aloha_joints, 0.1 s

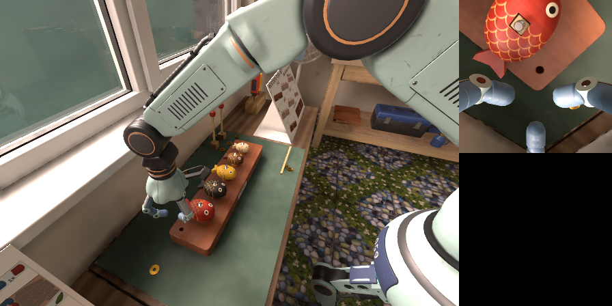R joints -12 43 79 -3 49 -89, 558 118 127, -1 -1 -100, -21 98 -1, 38, tips 0 -29 133, 22 13 133, -22 13 133. Torso joints 254. Base. Camera 291 363 592, 32 -71 -63, -92 -40 -1
[-0.204, 0.755, 1.385, -0.055, 0.861, -1.548, 0.27, 0.000, -0.029, 0.133, 0.022, 0.013, 0.133, -0.022, 0.013, 0.133, 0.254, 0.000, 0.000, 0.000]

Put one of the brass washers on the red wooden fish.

[-0.249, 0.793, 1.335, -0.060, 0.872, -1.501, 0.26, 0.000, -0.026, 0.133, 0.022, 0.013, 0.133, -0.022, 0.013, 0.133, 0.254, 0.000, 0.000, 0.000]
